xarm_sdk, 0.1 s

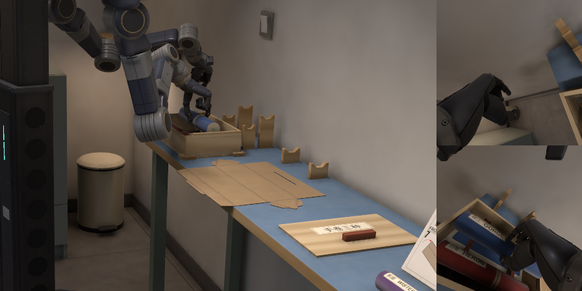R 452 -64 96, 6 -3 -100, 97 -25 7, 24, tips 16 20 124, 15 74 125, 6 45 63, -10 43 56, -22 42 51. L 592 136 146, -5 37 -93, -99 -14 0, 23, tips 15 -21 124, 15 -73 126, 6 -43 74, -10 -40 66, -21 -39 60. Base. Camera -857 -1764 580, 61 75 -26, 78 -62 5
right.set_servo_cartesian([451.6, -64.2, 95.8, 176.2, 0.8, 75.5])
right.set_gripper_position(215)
right.move_thumb(15.9, 19.8, 124.3)
right.move_index(15.5, 73.6, 125.2)
right.move_middle(6.2, 44.6, 62.6)
right.move_ring(-10.3, 43.2, 55.9)
right.move_little(-22.2, 42.0, 51.1)
left.set_servo_cartesian([592.1, 136.3, 146.5, -179.8, 22.0, -82.1])
left.set_gripper_position(199)
left.move_thumb(14.7, -20.5, 124.5)
left.move_index(15.0, -73.1, 125.6)
left.move_middle(5.9, -43.0, 74.0)
left.move_ring(-9.7, -40.2, 65.9)
left.move_little(-21.4, -39.1, 59.7)
base.move(0.0, 0.0, 0.0)

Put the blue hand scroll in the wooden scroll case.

right.set_servo_cartesian([451.3, -64.8, 68.2, 175.8, 1.1, 75.6])
right.set_gripper_position(82)
right.move_thumb(17.2, 40.8, 119.2)
right.move_index(17.1, 54.5, 120.9)
right.move_ring(-10.6, 42.7, 55.4)
right.move_little(-21.6, 41.2, 50.9)
left.set_servo_cartesian([592.0, 136.3, 146.5, -179.9, 22.0, -82.1])
left.set_gripper_position(197)
left.move_thumb(14.6, -20.7, 124.5)
left.move_index(14.5, -71.9, 125.6)
left.move_middle(5.7, -43.1, 73.8)
left.move_ring(-9.7, -39.5, 65.3)
left.move_little(-21.1, -39.2, 59.1)
base.move(-0.1, -0.1, 0.0)
